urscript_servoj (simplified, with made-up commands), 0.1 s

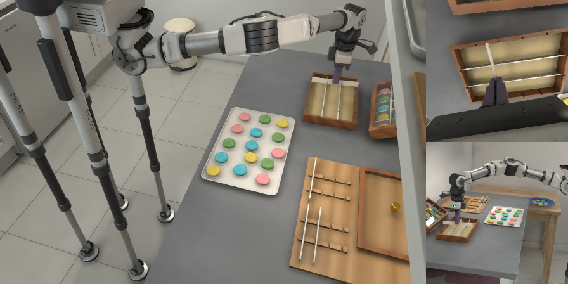R joints 0 105 -110 60 -67 81 51, 817 315 74, 0 0 -100, 9 -100 0, 2. Torso joints 636. Base. Camera 738 -783 758, -24 68 -69, 95 31 -2
servoj([-0.0063, 1.8360, -1.9169, 1.0533, -1.1677, 1.4133, 0.8932])
rq_move(250)
set_torso([0.636])
set_base([0.000, 0.000, 0.0000])

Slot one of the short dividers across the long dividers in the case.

servoj([-0.0959, 1.8054, -1.9325, 0.9528, -1.1686, 1.4231, 0.9652])
rq_move(255)
